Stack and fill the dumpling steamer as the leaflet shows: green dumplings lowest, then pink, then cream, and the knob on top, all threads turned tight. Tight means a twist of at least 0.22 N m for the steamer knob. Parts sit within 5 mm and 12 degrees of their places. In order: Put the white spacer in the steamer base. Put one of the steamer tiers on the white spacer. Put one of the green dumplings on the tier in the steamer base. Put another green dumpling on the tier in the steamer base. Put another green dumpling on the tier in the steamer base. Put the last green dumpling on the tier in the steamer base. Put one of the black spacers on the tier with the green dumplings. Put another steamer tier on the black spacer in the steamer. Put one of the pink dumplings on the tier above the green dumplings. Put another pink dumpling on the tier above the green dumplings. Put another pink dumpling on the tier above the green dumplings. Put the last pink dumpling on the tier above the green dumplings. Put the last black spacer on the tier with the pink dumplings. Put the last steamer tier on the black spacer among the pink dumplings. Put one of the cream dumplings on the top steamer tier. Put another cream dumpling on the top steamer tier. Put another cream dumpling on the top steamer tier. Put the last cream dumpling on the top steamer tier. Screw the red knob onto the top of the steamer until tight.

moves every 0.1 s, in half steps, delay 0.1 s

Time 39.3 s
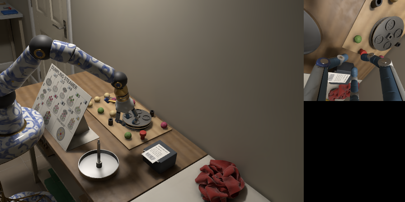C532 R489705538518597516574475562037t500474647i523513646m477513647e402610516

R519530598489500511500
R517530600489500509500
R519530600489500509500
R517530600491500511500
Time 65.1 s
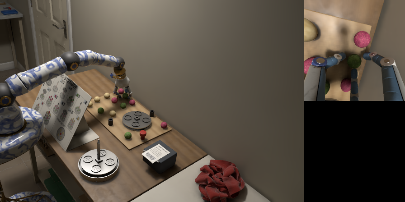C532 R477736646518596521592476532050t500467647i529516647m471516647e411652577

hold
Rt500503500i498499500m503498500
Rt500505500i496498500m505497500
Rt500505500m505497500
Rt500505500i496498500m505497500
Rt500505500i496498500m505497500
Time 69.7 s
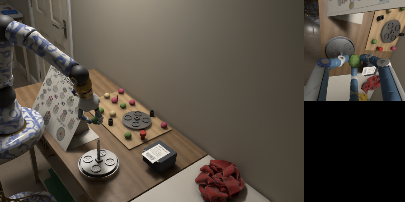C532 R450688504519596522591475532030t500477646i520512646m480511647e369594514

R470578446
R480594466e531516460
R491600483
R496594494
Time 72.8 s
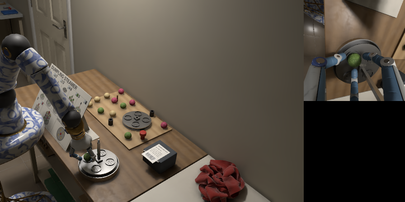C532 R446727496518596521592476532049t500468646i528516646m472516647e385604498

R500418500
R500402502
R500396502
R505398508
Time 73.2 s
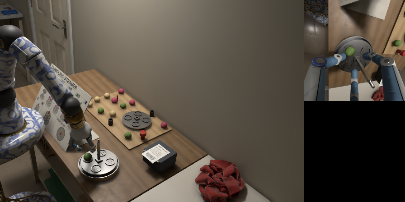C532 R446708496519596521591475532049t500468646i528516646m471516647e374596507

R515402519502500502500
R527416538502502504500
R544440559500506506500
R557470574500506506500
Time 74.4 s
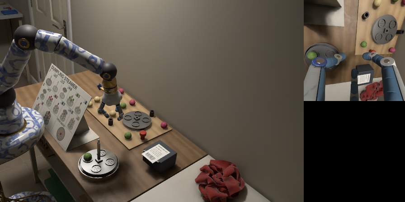C532 R474695536510598517597486521049t500468646i528516646m471517647e394604518

R537532593500508504500
R529532594500508504500
R521532598498508504500
R511530599498506502500
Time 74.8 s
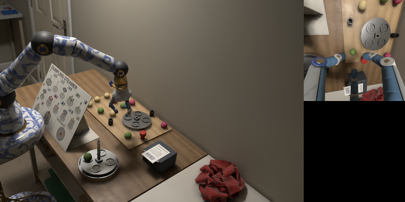C532 R482702556508599515598490516049t500468646i528516646m471517647e405612528

R502530600500506502500
R495530598500508504500
R491530598500508504500
R489530599498506504500
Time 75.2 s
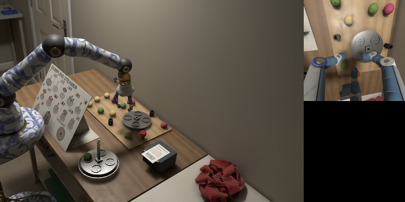C532 R482708575505599514599493511049t500468646i528516646m471517647e409617537

R487530599498506504500
R487530599500508504500
R487530597500508502500
R487530595500506502500
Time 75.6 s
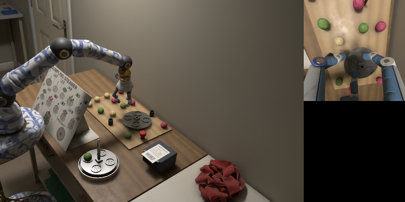C532 R479715596502599512600497506049t500468646i528516646m471517647e412625549

R489532591500506502500
R491532571498504502500
R494530548500504502500
R496520526
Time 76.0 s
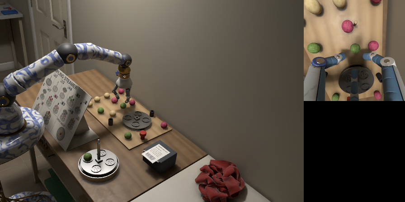C532 R476722616500600510600500501049t500468646i528516646m471517647e414638563

hold
hold
hold
hold
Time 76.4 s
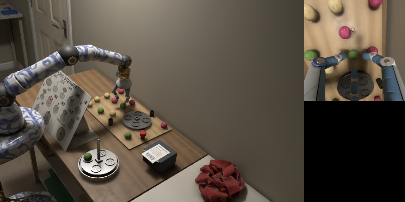C532 R476724618500599510600500500049t500468646i528516646m471517647e414638564

R502516500
R502534498
R502546498
R500546498
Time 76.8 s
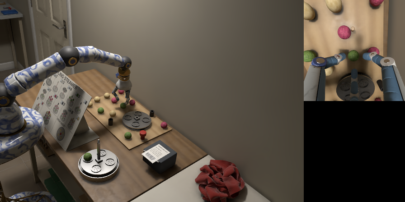C532 R476728618500599511600500501049t500468646i528516646m471517647e415640564

R498538500
R500526500
R500514500
hold
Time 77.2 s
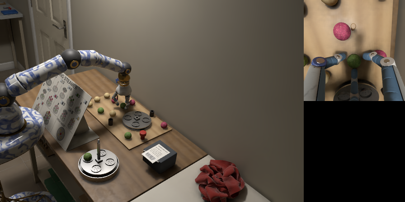C532 R476736618500599511600500500049t500468646i528516646m471517647e416644565

hold
hold
Rt500504500i496498500m505497499
hold
Rm505497500
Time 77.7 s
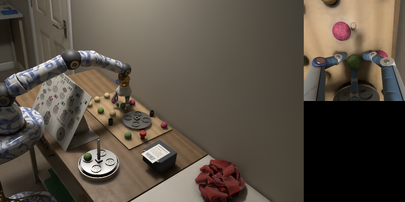C532 R476736618500599511600500500043t500470646i526515646m474515646e416644565

Rt500504500i496498500m504498500
Rt500504500m504498500
Rt500504500i497498500m504497500
Rt500504500i497498500m504497500
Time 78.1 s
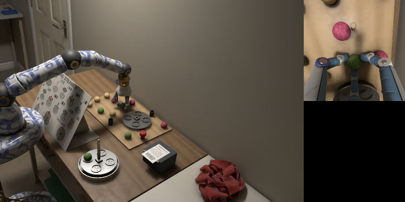C532 R476736618500599511600500500036t500474646i523513646m478513647e416644565

Rt500499500i496498500m499500500
Rt500502499i497498499m504498498
Rt500505498i494496497m508495496
Rt500504499i497498499m506497498
R500496500t500504499i497499499
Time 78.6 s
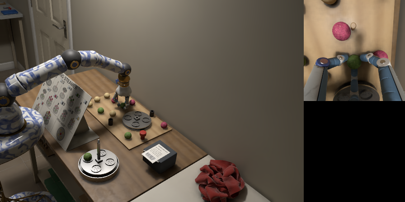C532 R476736618500599511600500500033t500474646i521512646m479512646e416644565

R501488492i497499499m504498499
R502474480
R501464456500502500500
R501458428500506500500
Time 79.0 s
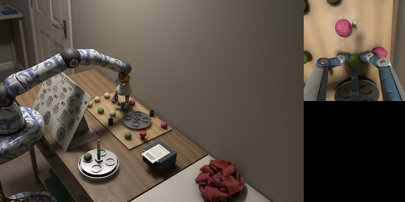C532 R477733615500599511600500500033t500475646i521512646m479512646e416642564

R503456408500508500500e495438439
R504458400498508502500t500504499i495498498m505496498
R506460396498506502500i495497498
R506462396500506502500t500504498i494497497m506496497
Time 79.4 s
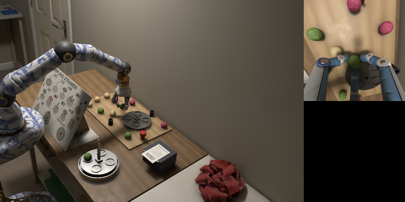C532 R477723592501599510600499495032t500475646i521512646m480512646e413626549

R504462396500508502500
R504462396498508502500i495497498
R504462396498508500500m505497498
R502462396500508500500t500504499i497498499m504498499
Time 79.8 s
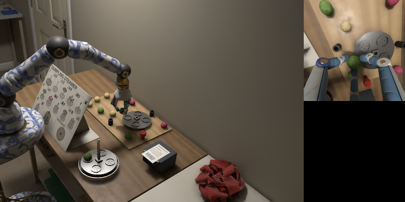C532 R478715570502599510599499489031t500475646i520512646m480511646e409617537

R498462398500508502500t500503499m503498499
R494462397498508502500i498499499
R488462399498506502500i497498499
R484462398500506502500t500504499i496498498m505497498
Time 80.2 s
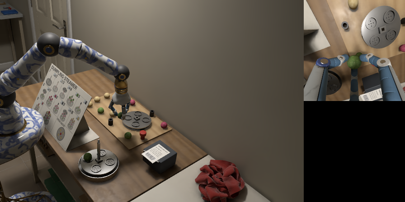C532 R477707548502599510599499483032t500476646i521512646m480512646e403611527

R480462398500508500500i495497498
R476462398500508500500
R471462400498508502500i496497499
R471462402498508502500t500503499i497498499m504497499
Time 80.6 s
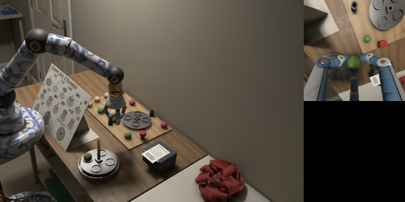C532 R473700529503599511598499478031t500476646i520512646m480511646e397606521

R469462403500508502500t500504499i496498499
R467462403500508502500t500503499i497498499
R467466401500506502500m503498499
R467472399498506500500
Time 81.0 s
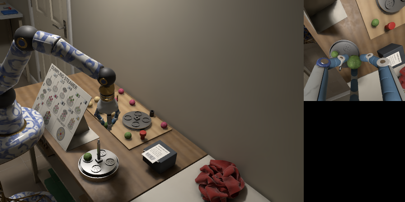C532 R465691506503599510596500472032t500476646i521512646m480511646e388601514

R467488401498508500500
R467516407500508502500
R476550422500506502500e507510464
R484580447e519518465
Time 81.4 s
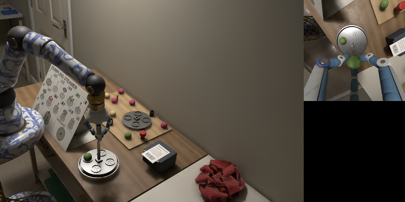C532 R460692488504599510595500468032t500476646i521512646m480511646e386601510

R490596473498502500500
R497600490i496497498m504497498
R500588498t500504499i495497498m505497498
R500566500t500504498
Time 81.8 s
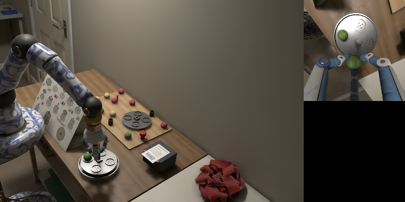C532 R458714482503599510594500467031t500476646i521511646m480511646e394607503

R498540502
hold
R500502500t500503499i496498499m504498499
Ri497499499m503498499
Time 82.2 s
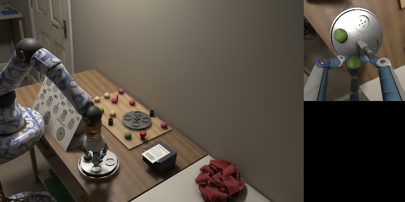C532 R458720482503600509594500467031t500476646i521511646m480511646e395609502

hold
R500510500
R500530500i497498499
R500542498
R500540500
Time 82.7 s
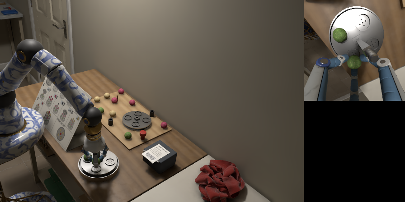C532 R458724482503600509594500467032t500476646i521512646m480512646e398611501

R500528500
hold
R500502500
hold
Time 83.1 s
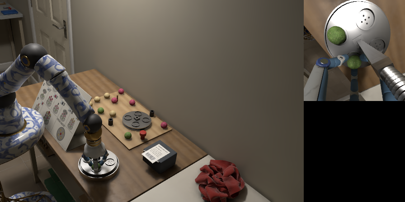C532 R458729482503600509594500467032t500476646i521512646m480512646e400612500

hold
Rt500501499i499499499m501499499
R500498500t500501500i499500500m501500500
Rt500499500i501501500m499500500
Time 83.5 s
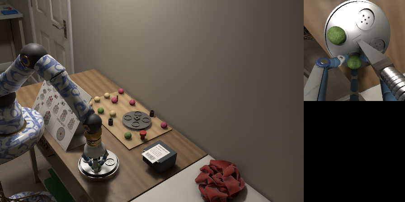C532 R458729482504600509594500467033t500475646i521512646m480512646e399612500

Rt500498500i502501500m498501500
Rt500497500i502501500m498501500
Rt500497500i503501500m497502500
Rt500494500i505503500m493504500
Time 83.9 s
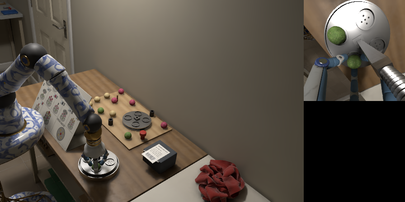C532 R458729482504600509594500467038t500472646i523513646m477513647e399612500

Ri505503500
hold
Rm498501500
R500488500t500499501
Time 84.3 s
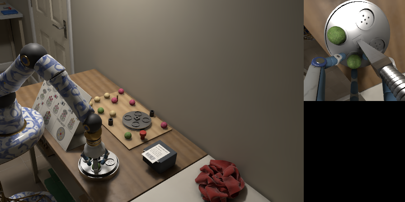C532 R458729482504600509594500467049t500468646i528516646m472516647e399612500

R500466500
R500440500
R500416500
R502400506
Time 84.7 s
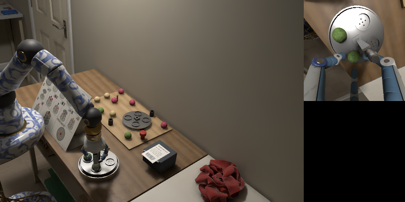C532 R458720482504600509594499467050t500467647i528516646m471516647e396609501

R503394516502502502500
R509404535502506502500
R520422560500508504500
R526450582500510504500
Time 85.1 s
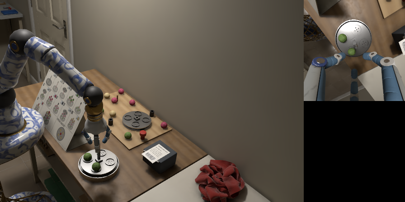C532 R459699487504599509593500464050t500467647i528516646m471516647e389603507

R531482597500510504500
R533504601500512504500
R532518603500512506500
R531526601500512504500
